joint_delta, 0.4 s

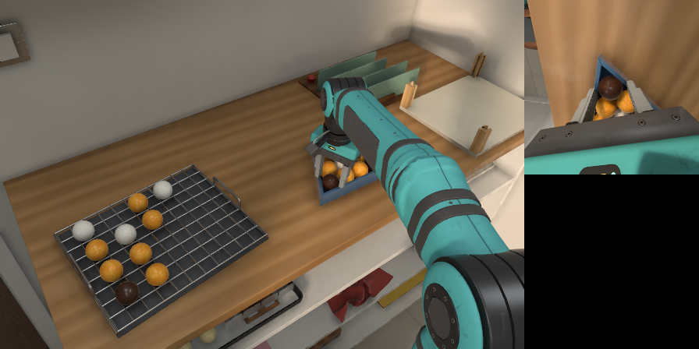R joints 24 -6 111 0 75 41, 540 -211 51, 0 0 -100, 90 43 0, 54. Camera -27 336 781, 62 -38 -69, -51 -86 2

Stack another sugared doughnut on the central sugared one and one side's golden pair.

R420503460500538580500
